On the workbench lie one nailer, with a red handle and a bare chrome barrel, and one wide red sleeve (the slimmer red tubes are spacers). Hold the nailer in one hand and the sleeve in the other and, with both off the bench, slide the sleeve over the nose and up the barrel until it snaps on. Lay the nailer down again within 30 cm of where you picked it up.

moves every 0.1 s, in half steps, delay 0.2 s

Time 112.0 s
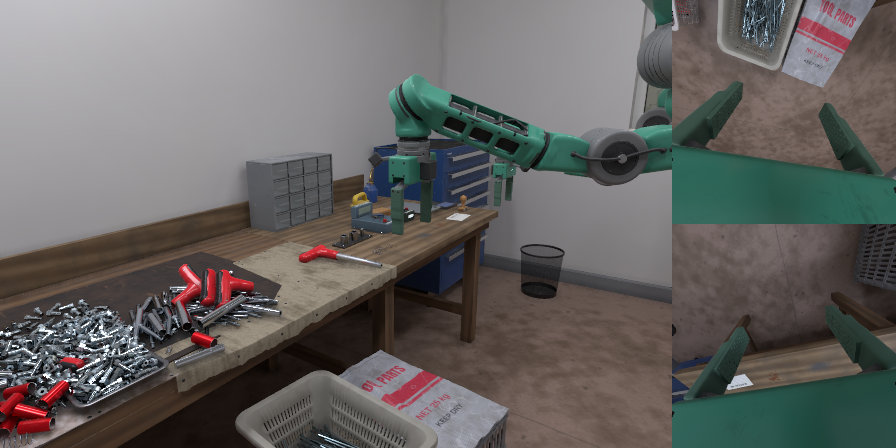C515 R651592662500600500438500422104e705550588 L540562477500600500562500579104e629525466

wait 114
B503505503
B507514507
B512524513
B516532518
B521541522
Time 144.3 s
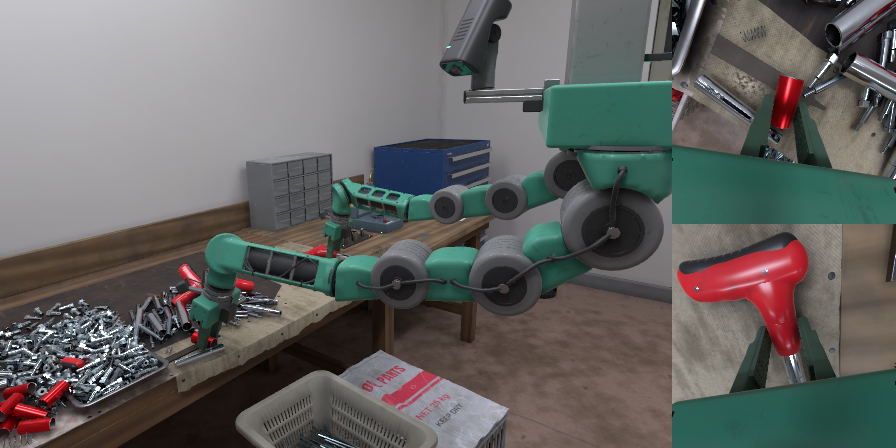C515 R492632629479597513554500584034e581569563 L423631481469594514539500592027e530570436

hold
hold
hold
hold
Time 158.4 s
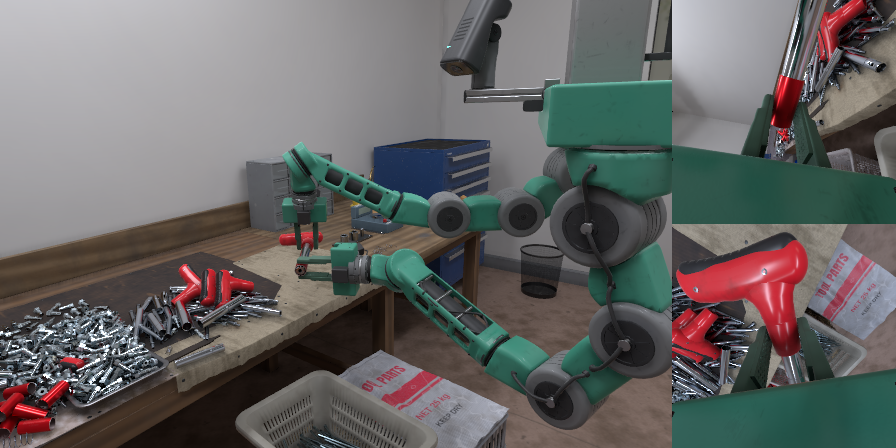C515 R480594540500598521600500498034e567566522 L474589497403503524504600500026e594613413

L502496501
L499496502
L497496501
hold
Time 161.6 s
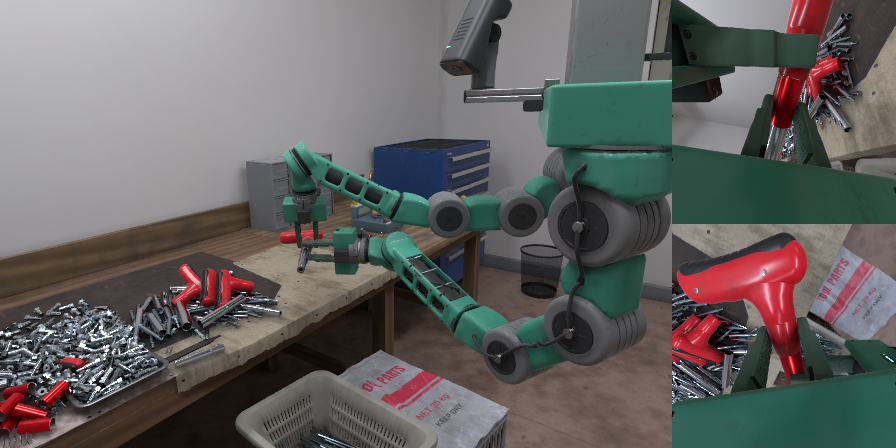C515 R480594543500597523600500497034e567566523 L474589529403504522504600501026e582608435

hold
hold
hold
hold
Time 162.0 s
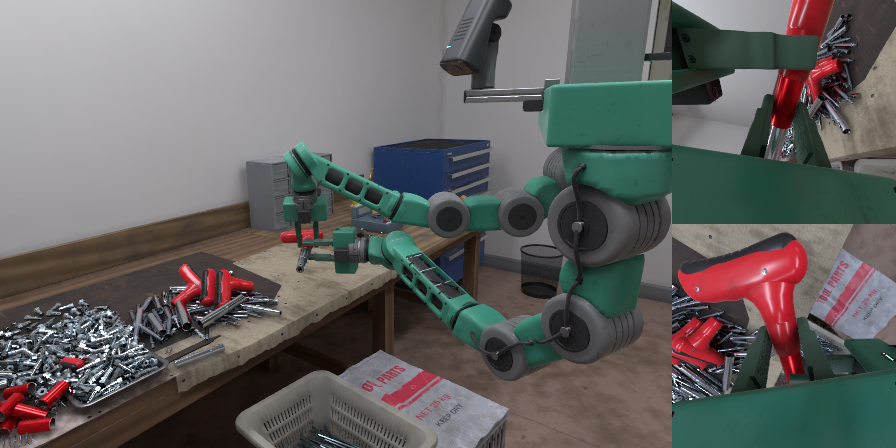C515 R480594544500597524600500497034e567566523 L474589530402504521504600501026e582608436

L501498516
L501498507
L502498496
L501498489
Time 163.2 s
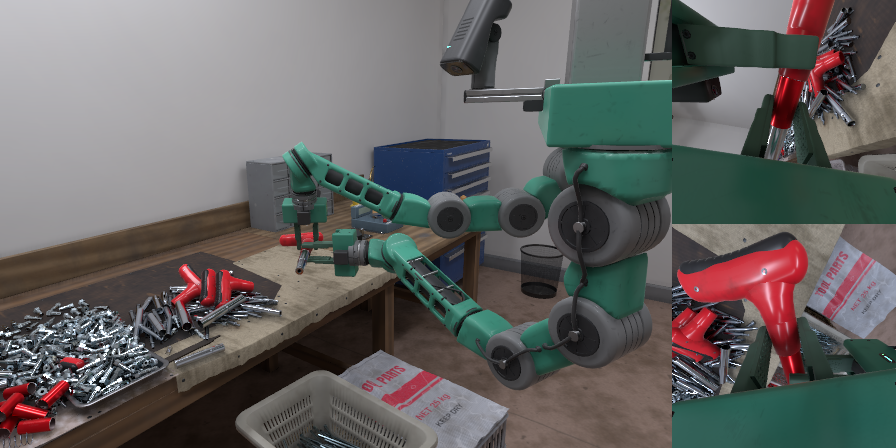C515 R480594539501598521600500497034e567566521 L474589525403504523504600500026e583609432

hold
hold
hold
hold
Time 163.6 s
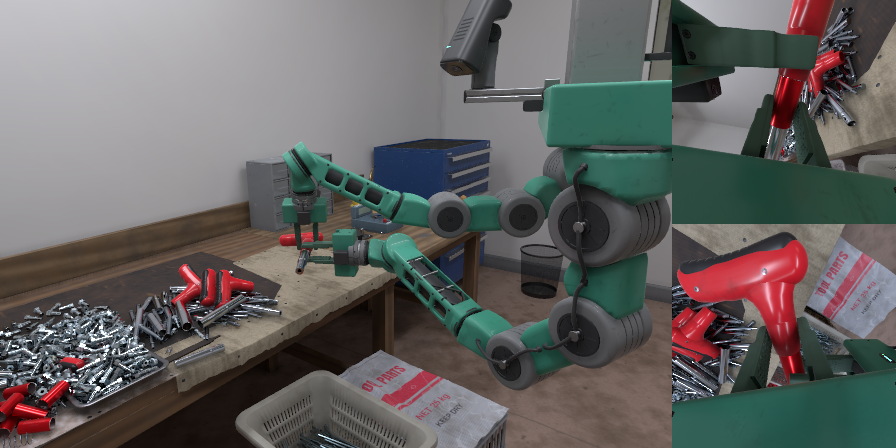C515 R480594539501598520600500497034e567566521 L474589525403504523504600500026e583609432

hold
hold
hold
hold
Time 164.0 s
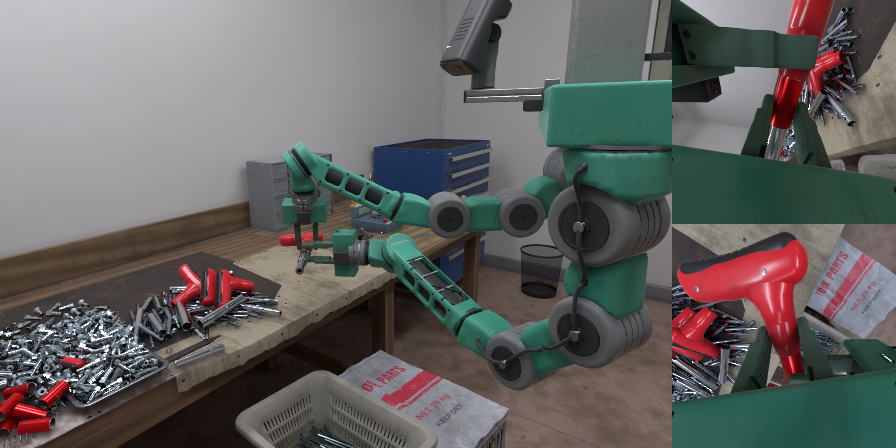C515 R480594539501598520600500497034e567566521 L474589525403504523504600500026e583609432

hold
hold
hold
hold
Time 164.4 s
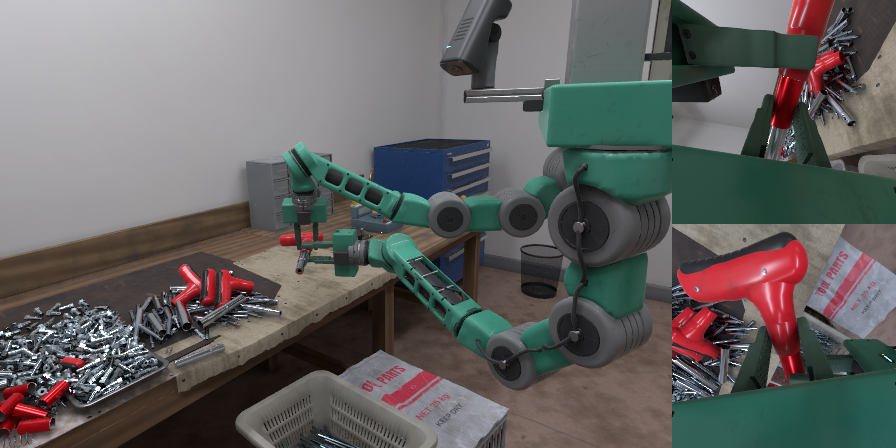C515 R480594539501598520600500497034e567566521 L474589525403504523504600500026e583609432

hold
hold
hold
hold
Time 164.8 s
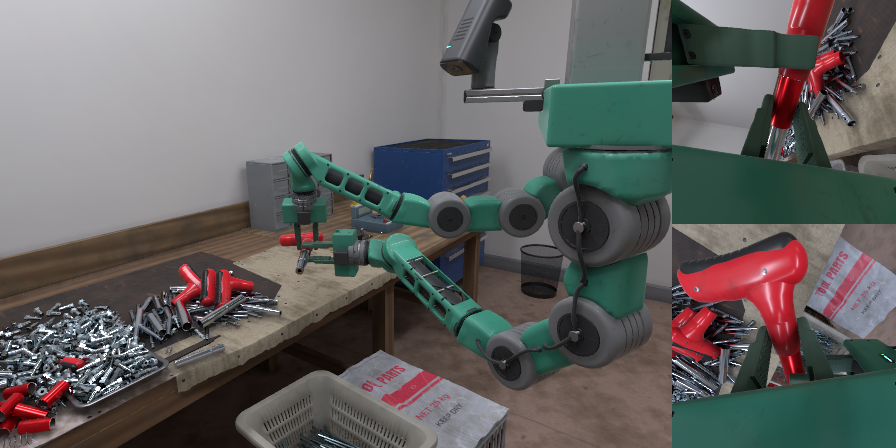C515 R480594539501598520600500497034e567566521 L474589525403504523504600500026e583609432

hold
hold
hold
hold
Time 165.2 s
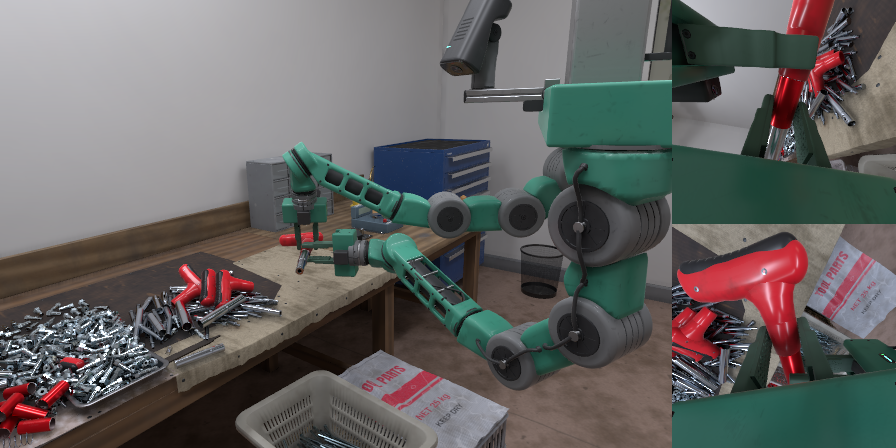C515 R480594539501598520600500497034e567566521 L474589525403504523504600500026e583609432

hold
hold
hold
hold
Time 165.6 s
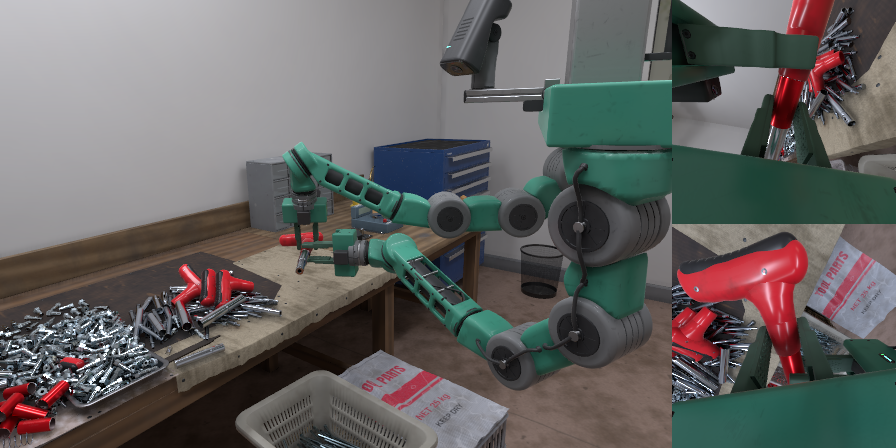C515 R480594539501598520600500497034e567566521 L474589525403504523504600500026e583609432

hold
hold
hold
hold
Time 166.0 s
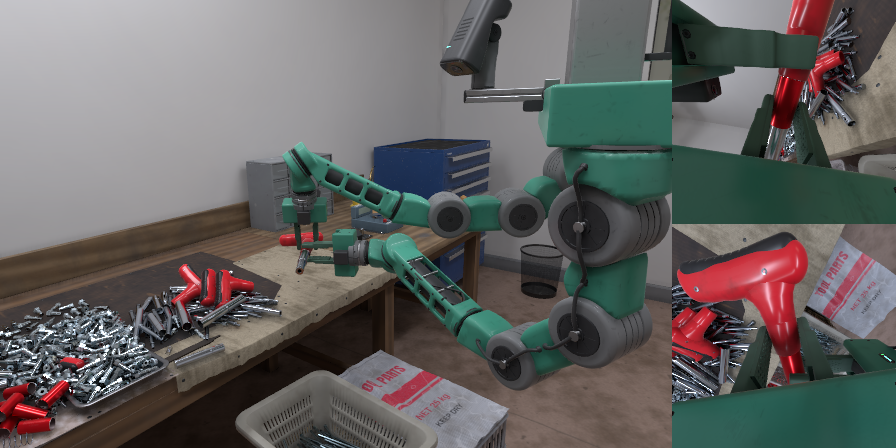C515 R480594539501598520600500497034e567566521 L474589525403504523504600500026e583609432

hold
hold
hold
hold
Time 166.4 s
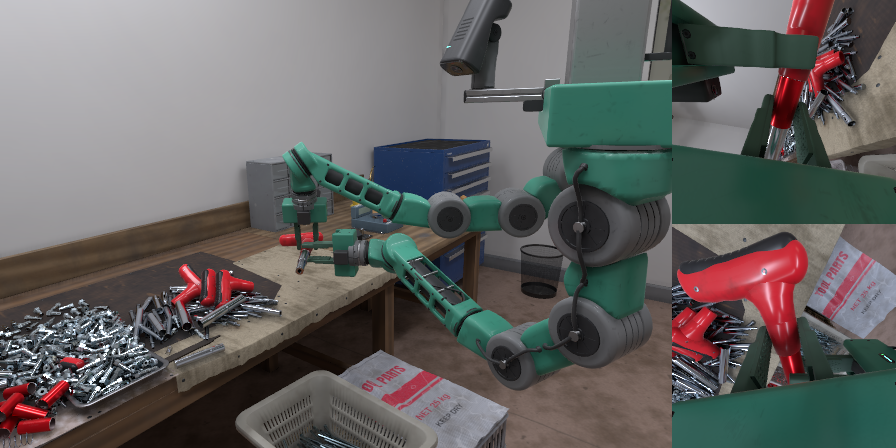C515 R480594539501598520600500497034e567566521 L474589525403504523504600500026e583609432

hold
hold
hold
hold
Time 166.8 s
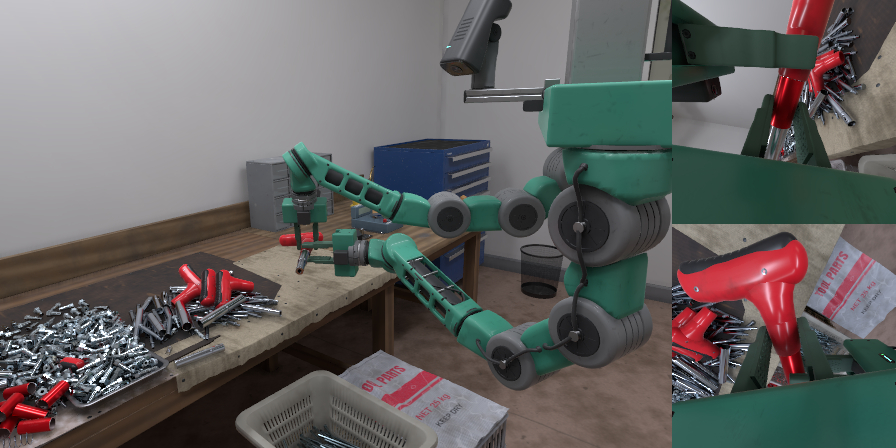C515 R480594539501598520600500497034e567566521 L474589525403504523504600500026e583609432

hold
hold
hold
hold
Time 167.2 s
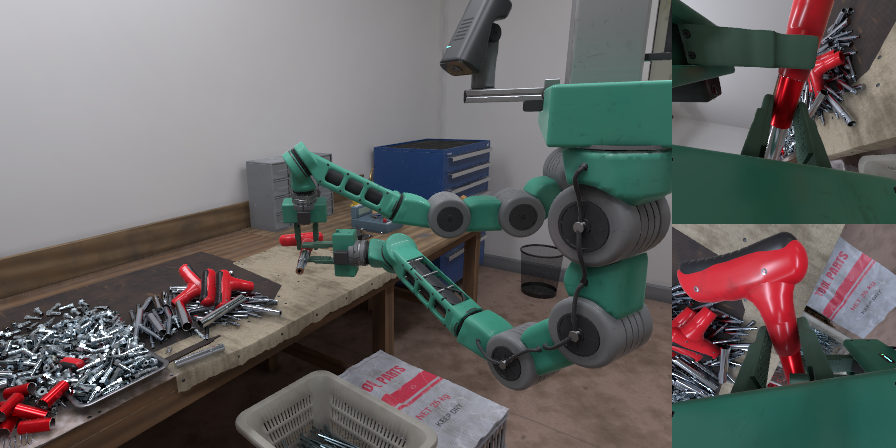C515 R480594539501598520600500497034e567566521 L474589525403504523504600500026e583609432

hold
hold
hold
hold
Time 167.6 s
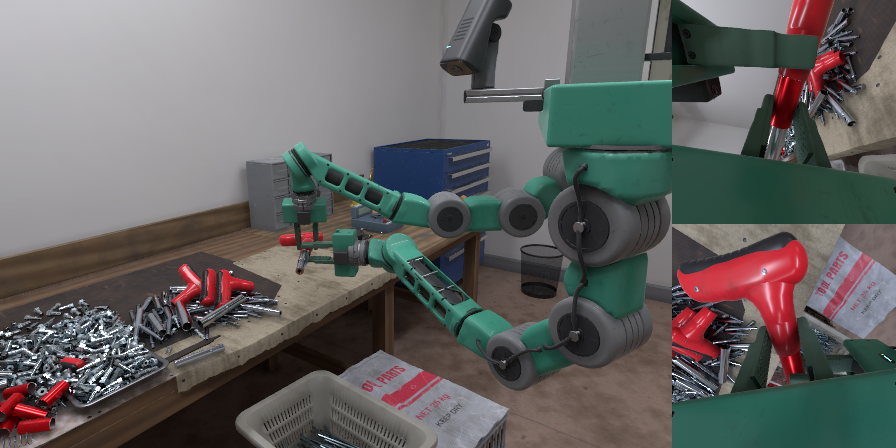C515 R480594539501598520600500497034e567566521 L474589525403504523504600500026e583609432

hold
hold
hold
L500498500
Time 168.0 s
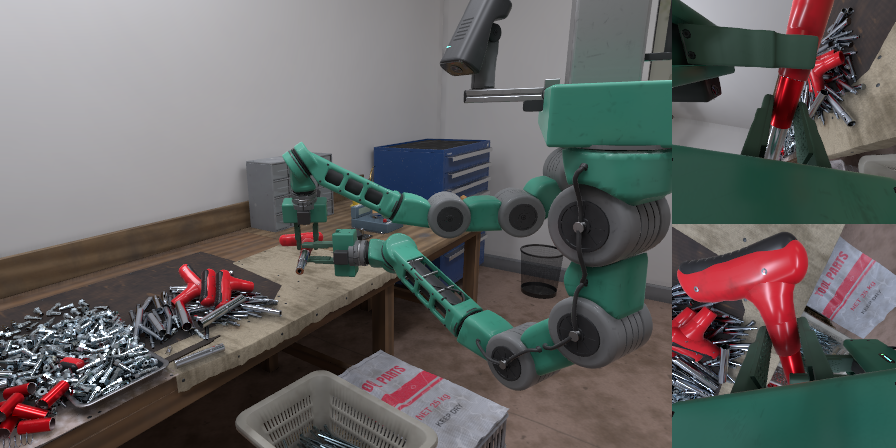C515 R480594539501598520600500497034e567566521 L474589525403504523504600500026e583609432

L500498504502500501520
L500498504
hold
hold
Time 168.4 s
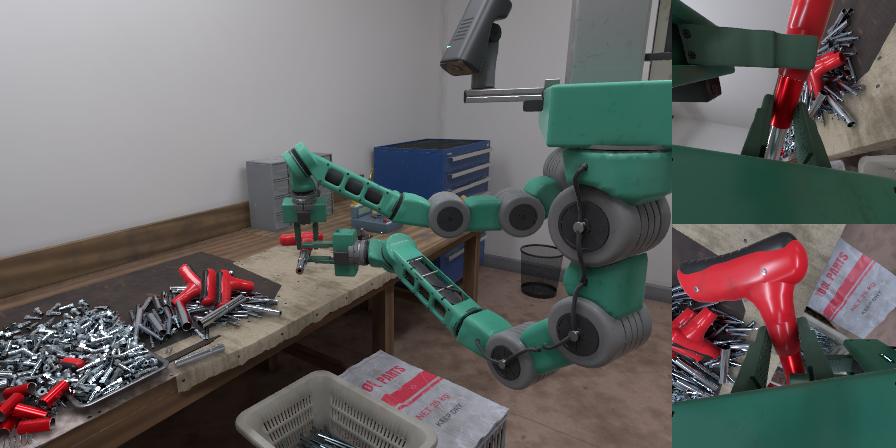C515 R480594540500598521600500497034e567566521 L474589526403503523504600500026e583609432

hold
hold
L500500500
L510500498
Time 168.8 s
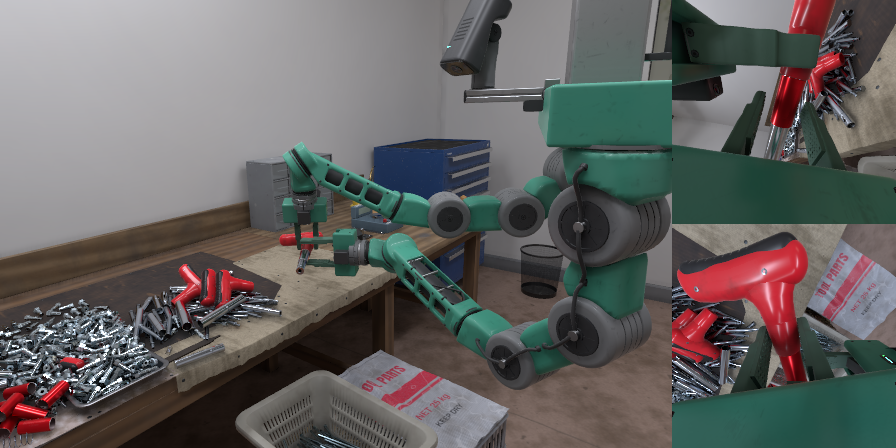C515 R480594540500598521600500497034e567566522 L475589526403503523503600500046e583609432

R499498502 L522498495
R505502513 L538498485
R512508530500502500500 L549498473
R523518558500506500500 L546498451
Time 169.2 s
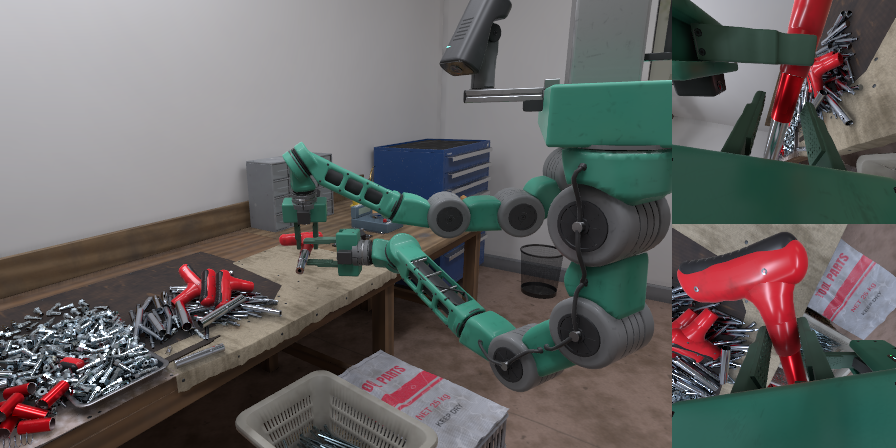C515 R480594541500598521600500498034e567566522 L477589525403503523503600501046e584610431

R530524579502508501500 L535494430
R536532598503510499500 L518494409
R537532601503510499500 L508494397
R538534604502508501500 L505492391
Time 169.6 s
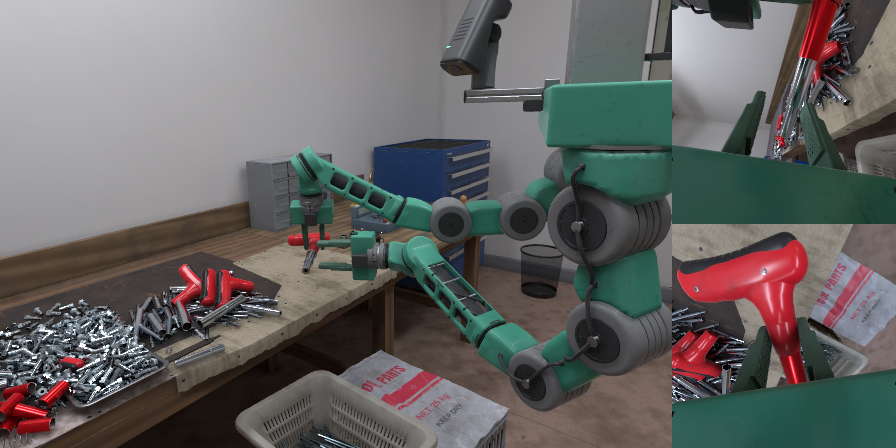C515 R484599553501598521600500494034e570570526 L486588514403503524504600501046e590613422

R539534602502508501500 L505490391
R539536602503510499500 L506494398e551490429
R539536602503510499500 L504496406e552486436
R538544599502508501500 L501496429
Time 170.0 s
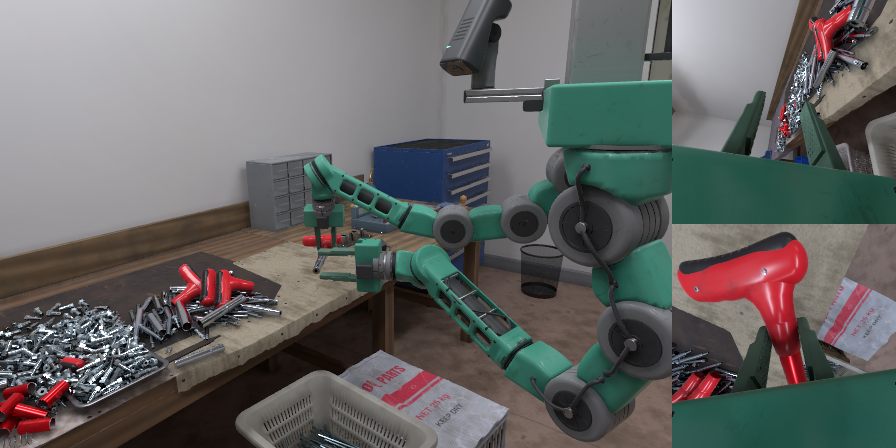C515 R492606573503597522599500488034e575577534 L488587493403503524504600500046e599614406

R535550596502508501500 L500496455
R530556584502508501500 L501496480
R524556570504506502500
R515556546502504501500
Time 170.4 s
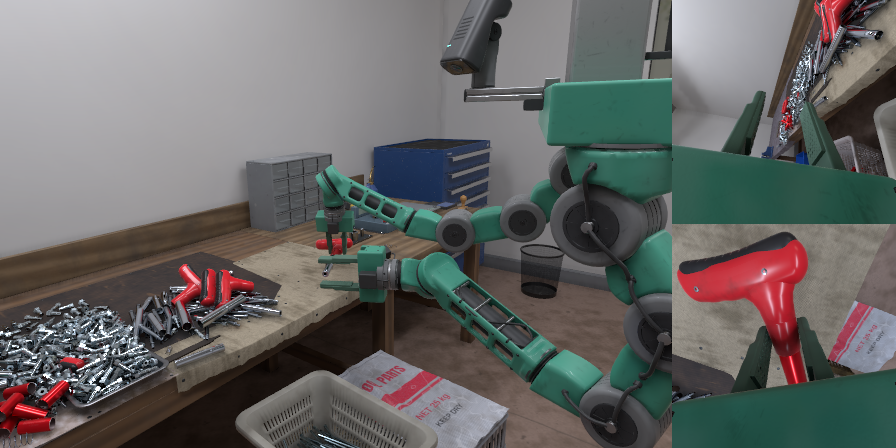C515 R500616592505597523598499482034e579582542 L488586480403503524504600500046e607612396

R508554524
R503544508
R499532502
R497518501
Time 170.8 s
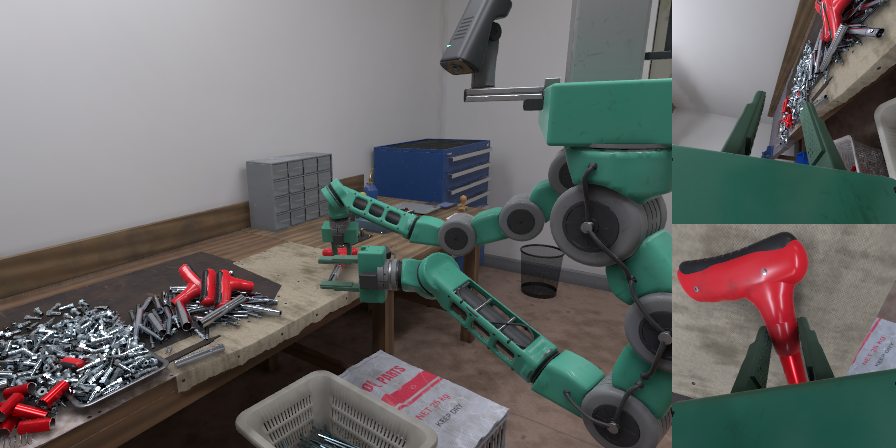C515 R503628601505597523598500479034e582586546 L488586480403503523503600501046e608611396

R497508501
R497500501
hold
hold
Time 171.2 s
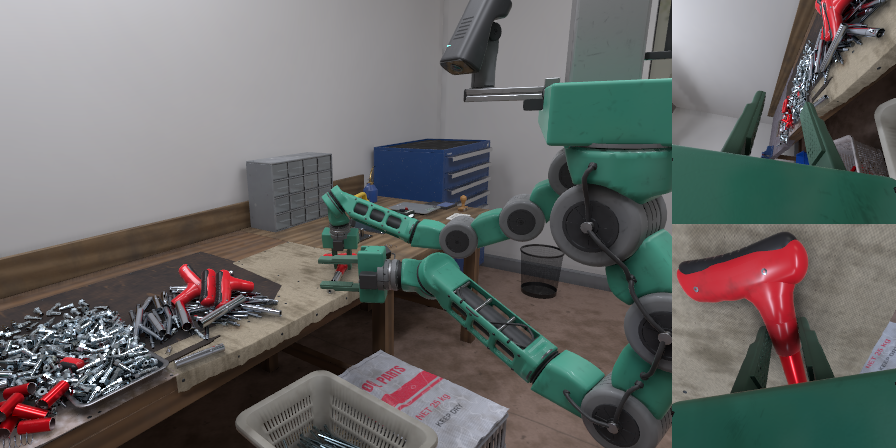C515 R503631601505597523598500479034e583587545 L488586480403503523503600501046e608611396

hold
R500502500500500500520
hold
hold
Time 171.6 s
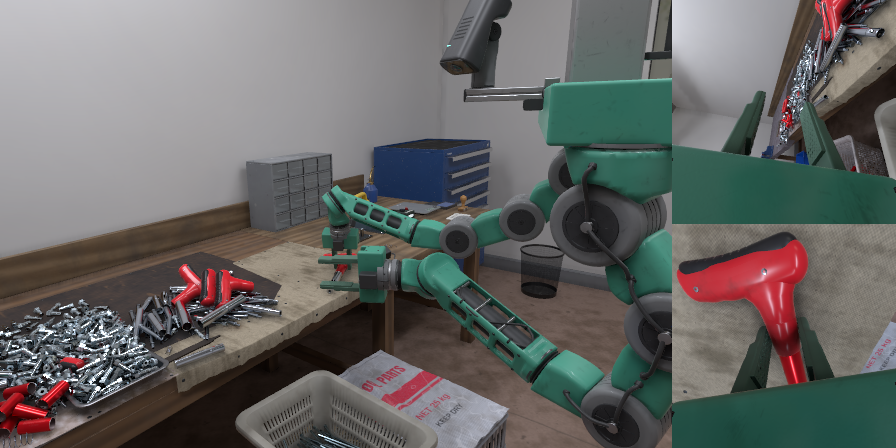C515 R503631601505597523598500479034e583588545 L488586480403503523503600501046e608611396

hold
hold
hold
hold
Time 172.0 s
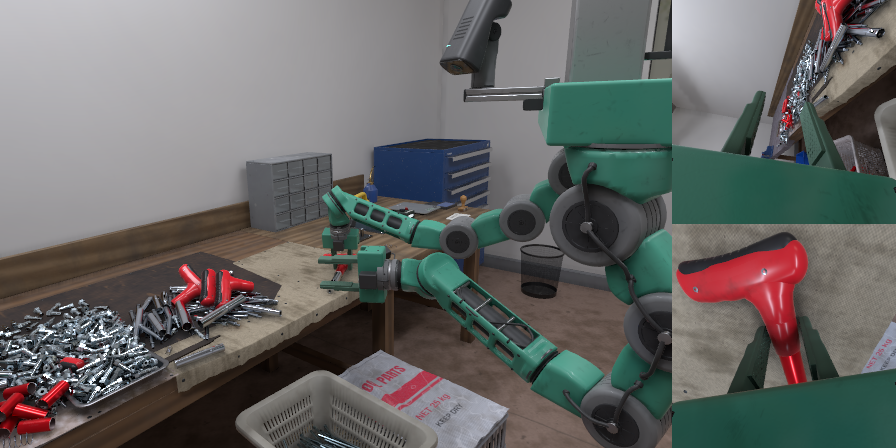C515 R503632601504597523598501479042e583588545 L488586480403503523503600501046e608611396

hold
R500498500
R499488497
R499472493
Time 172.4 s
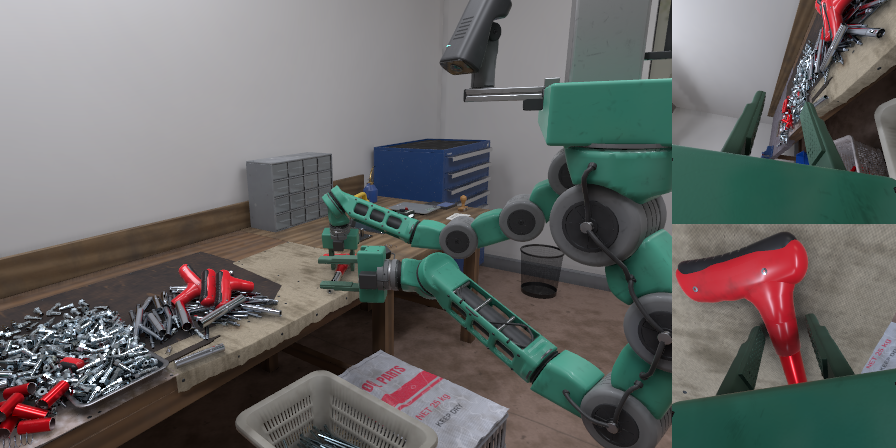C515 R503632601505597523598500479054e583588545 L488586480403503523503600501046e608611396

R499450488
R498432486
R495414487
R495406488
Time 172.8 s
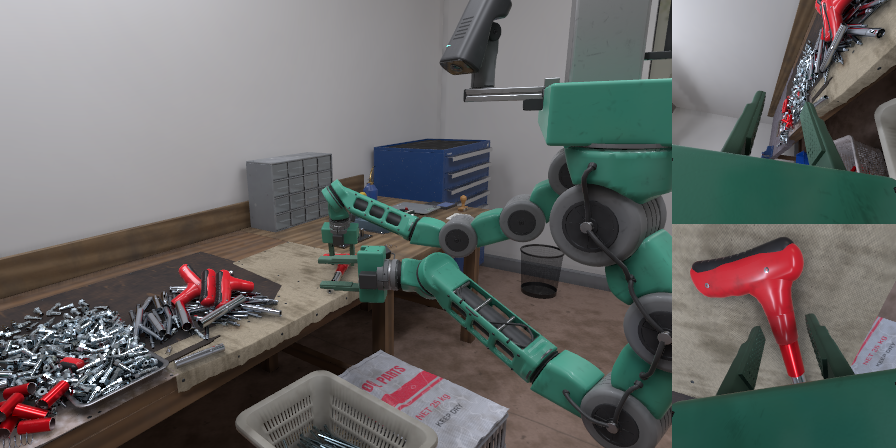C515 R503625599505597524598500479054e583587545 L488586480403503523503600501046e608611396

R495416491
R499434493
R500464496
R501486498
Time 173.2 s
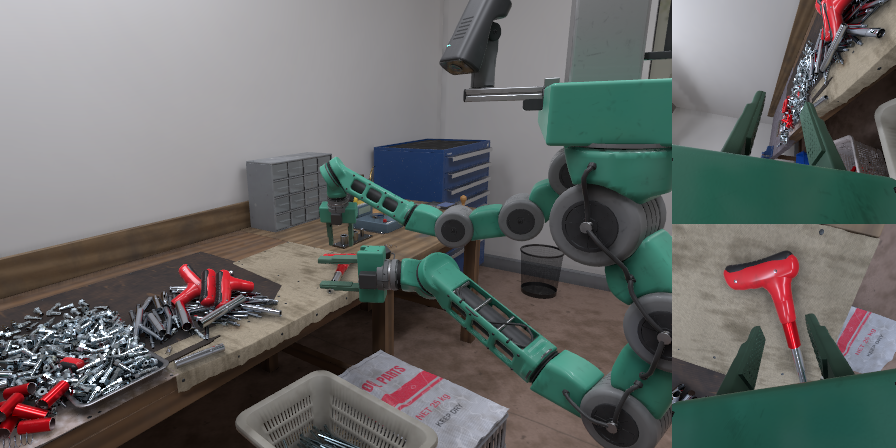C515 R502608597504597524598501479054e580580545 L488586480403503523503600501046e608611396

hold
hold
hold
R500500500
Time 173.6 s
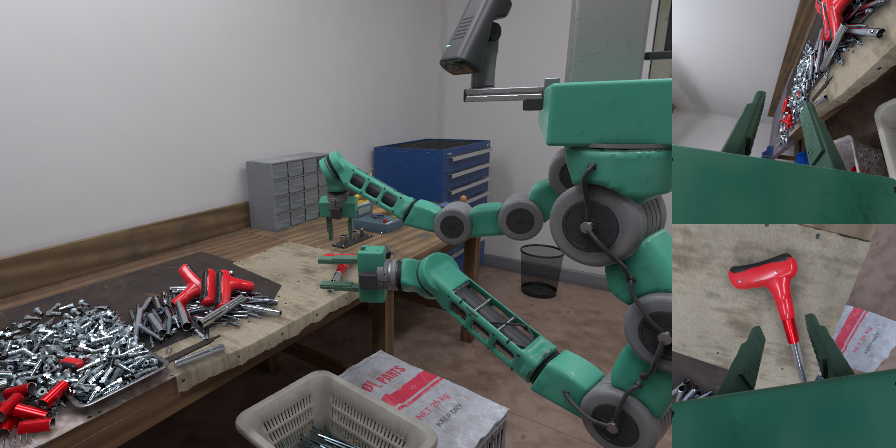C515 R502605597505597523598500479054e579578545 L488586480403503523503600501046e608612396

hold
hold
hold
hold
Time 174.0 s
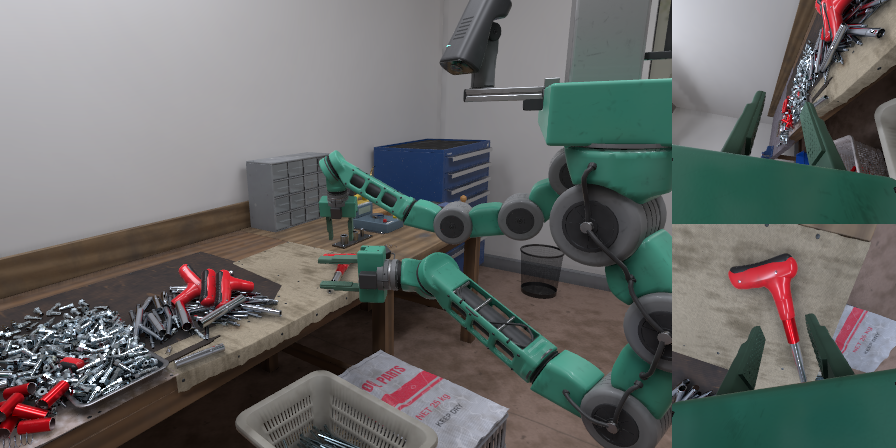C515 R502605597505597523598500479054e579578545 L488586480403503523503600501046e608611396

hold
hold
hold
hold
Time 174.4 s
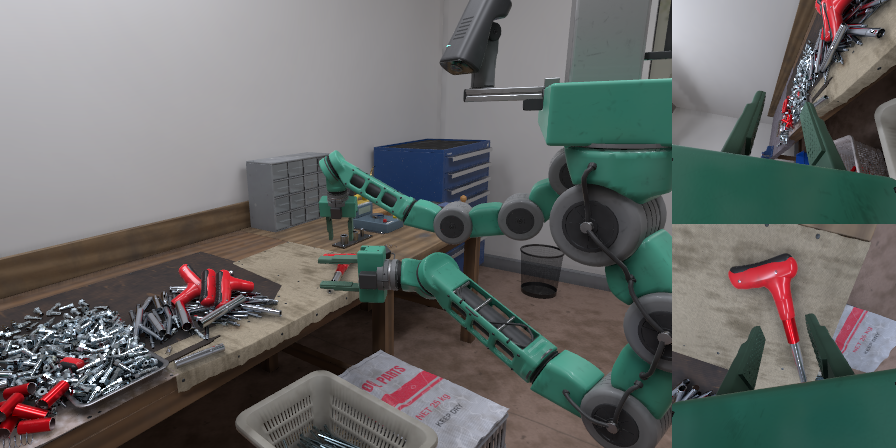C515 R502605597505597523598500479054e579578545 L488586480403503523503600501046e608611396

hold
hold
hold
hold
